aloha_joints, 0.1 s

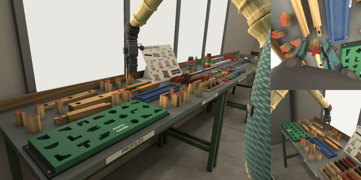R joints 145 14 -15 96 -3 -46 -59, 744 -479 146, 1 -1 -100, -65 76 -1, 37. Torso joints 550. Base. Camera 300 518 354, 37 -88 -29, -92 -39 1
[2.527, 0.247, -0.266, 1.675, -0.061, -0.802, -1.022, 0.33, 0.550, 0.000, 0.000, 0.000]

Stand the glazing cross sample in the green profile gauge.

[2.586, 0.220, -0.223, 1.804, -0.094, -0.749, -1.066, 0.24, 0.550, 0.000, 0.000, 0.000]
